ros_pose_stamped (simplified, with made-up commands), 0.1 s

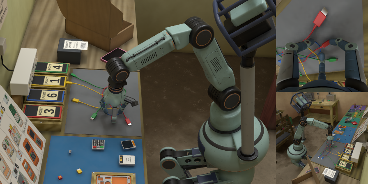R 481 122 22, 0 -14 -99, 86 51 -7, 48, tips 0 -33 147, 28 16 146, -27 16 146. Base. Camera 556 1529 1227, -9 -79 -61, -99 5 9
pose: {position: {x: 0.4813, y: 0.1221, z: 0.0220}, orientation: {x: 0.492, y: 0.868, z: -0.058, w: 0.036}}
gripper: {position: 0.0483}
thumb: {thumb_x: 0.0000, thumb_y: -0.0326, thumb_z: 0.1470}
index: {index_x: 0.0278, index_y: 0.0156, index_z: 0.1460}
middle: {middle_x: -0.0275, middle_y: 0.0163, middle_z: 0.1462}
base: {forward: 0.0000, left: 0.0000, turn_left: 0.000}

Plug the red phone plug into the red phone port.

pose: {position: {x: 0.4813, y: 0.1221, z: 0.0190}, orientation: {x: 0.492, y: 0.868, z: -0.059, w: 0.036}}
gripper: {position: 0.0489}
thumb: {thumb_x: 0.0000, thumb_y: -0.0331, thumb_z: 0.1469}
index: {index_x: 0.0279, index_y: 0.0159, index_z: 0.1471}
middle: {middle_x: -0.0275, middle_y: 0.0164, middle_z: 0.1461}
base: {forward: -0.0002, left: -0.0002, turn_left: 0.000}
